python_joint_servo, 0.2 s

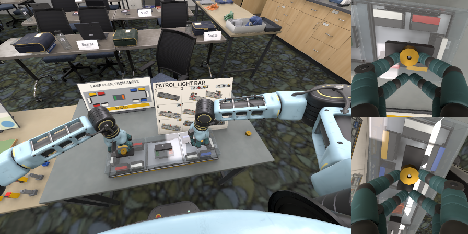R joints 84 46 -109 114 76 -70 -125, 398 -155 963, -1 0 -100, -96 -28 0, 22, tips 18 -19 131, 19 19 131, -19 7 127, -19 -9 127. L joints 52 51 -72 112 -116 87 154, 417 191 964, 0 0 -100, -12 99 0, 22, tips 19 19 131, 19 -20 131, -19 -8 127, -19 8 127. Torso joints 837. Base. Camera 128 -11 1530, 60 -9 -79, -15 -99 0
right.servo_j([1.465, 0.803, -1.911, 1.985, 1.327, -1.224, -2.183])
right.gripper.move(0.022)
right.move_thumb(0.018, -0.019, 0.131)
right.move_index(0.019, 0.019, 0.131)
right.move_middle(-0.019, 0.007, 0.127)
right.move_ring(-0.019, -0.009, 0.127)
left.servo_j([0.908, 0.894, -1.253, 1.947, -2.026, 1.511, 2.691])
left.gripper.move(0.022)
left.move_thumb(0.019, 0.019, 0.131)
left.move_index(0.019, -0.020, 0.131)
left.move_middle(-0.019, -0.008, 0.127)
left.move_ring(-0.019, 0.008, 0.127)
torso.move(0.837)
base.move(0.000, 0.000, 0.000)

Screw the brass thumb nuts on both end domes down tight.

right.servo_j([1.425, 0.798, -1.857, 1.950, 1.315, -1.248, -1.642])
right.gripper.move(0.007)
right.move_thumb(0.019, -0.005, 0.126)
right.move_index(0.019, -0.003, 0.122)
right.move_middle(-0.019, -0.002, 0.122)
right.move_ring(-0.019, 0.000, 0.123)
left.servo_j([0.959, 0.876, -1.315, 1.950, -2.008, 1.497, 2.129])
left.gripper.move(0.007)
left.move_thumb(0.019, 0.004, 0.126)
left.move_index(0.019, 0.002, 0.122)
left.move_middle(-0.019, 0.001, 0.123)
left.move_ring(-0.019, -0.001, 0.123)
